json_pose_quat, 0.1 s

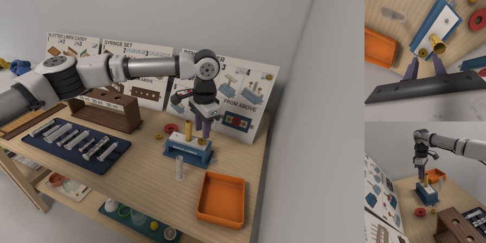R 754 -383 119, 1 -1 -100, 70 71 0, 36. Base. Camera 272 -501 529, 74 29 -60, 36 -93 -1
{"arm": {"position": [0.754, -0.383, 0.119], "rotation": [0.005, 0.378, 0.926, -0.001], "gripper": 0.036}, "base": [0.000, 0.000, 0.000]}

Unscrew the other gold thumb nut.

{"arm": {"position": [0.748, -0.386, 0.107], "rotation": [0.005, 0.393, 0.920, -0.002]}}
